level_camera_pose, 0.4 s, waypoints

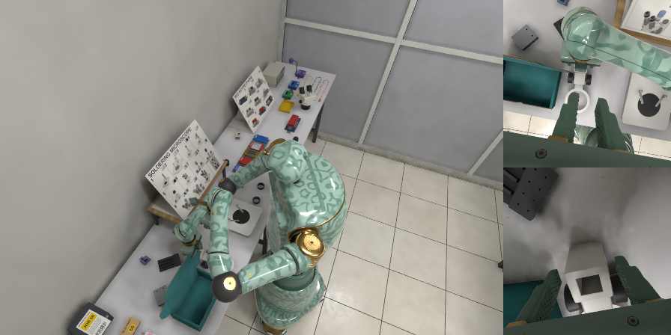R -252 1392 682, 13 99 -5, 30 0 95, 68. L -166 1087 666, -30 95 12, 41 1 91, 22. Base. Camera 1443, 1 75 67, 100 -1 0
R437848420513599495530500595068 L459772417470595512541501591022 B500500500

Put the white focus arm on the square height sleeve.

R439854420513599495530501595068
